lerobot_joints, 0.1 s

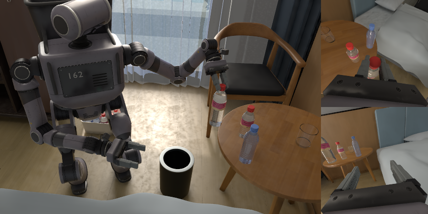R joints 16 0 -44 93 -136 19 -32, 466 131 691, 57 82 -4, 82 -57 0, 88. L joints -12 49 68 116 -105 97 -13, 333 567 853, 77 -2 -63, -2 -100 0, 30. Torso joints 153. Camera 1227 -74 1533, -75 29 -60, 35 94 2
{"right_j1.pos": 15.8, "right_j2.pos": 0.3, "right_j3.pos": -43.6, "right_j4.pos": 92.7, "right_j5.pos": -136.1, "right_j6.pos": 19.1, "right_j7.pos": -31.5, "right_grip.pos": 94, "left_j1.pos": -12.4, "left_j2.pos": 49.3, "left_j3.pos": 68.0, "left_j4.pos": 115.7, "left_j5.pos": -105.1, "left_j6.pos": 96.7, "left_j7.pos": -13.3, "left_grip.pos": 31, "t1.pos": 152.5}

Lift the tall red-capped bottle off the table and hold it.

{"right_j1.pos": 15.7, "right_j2.pos": 0.2, "right_j3.pos": -43.4, "right_j4.pos": 93.0, "right_j5.pos": -136.2, "right_j6.pos": 19.4, "right_j7.pos": -31.4, "right_grip.pos": 94, "left_j1.pos": -10.3, "left_j2.pos": 48.4, "left_j3.pos": 64.5, "left_j4.pos": 121.1, "left_j5.pos": -99.6, "left_j6.pos": 98.2, "left_j7.pos": -12.6, "left_grip.pos": 24, "t1.pos": 151.4}
